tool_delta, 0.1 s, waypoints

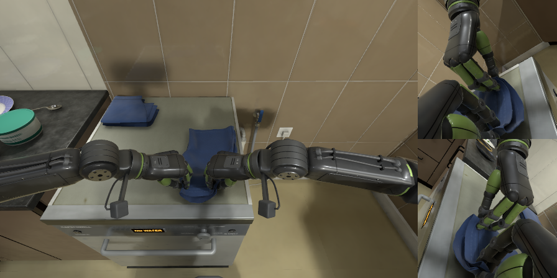R 17 459 267, -18 97 14, -93 -22 29, 0, tips 14 37 125, 23 53 125, 6 51 126, -10 43 56, -22 42 51. L -73 458 268, 19 97 14, -93 23 -30, 0, tips 14 -37 126, 24 -53 126, 5 -51 126, -10 -43 56, -22 -42 51. Base. Head 0 46. Camera 529, 0 72 69, 100 0 0

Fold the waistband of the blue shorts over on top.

R500500500500500500499t504528488i498488495m498487492r500500500l501500500 L500500500500500500501t504468486i496515494m500514492r501501501l501500500 B500500500 E500501
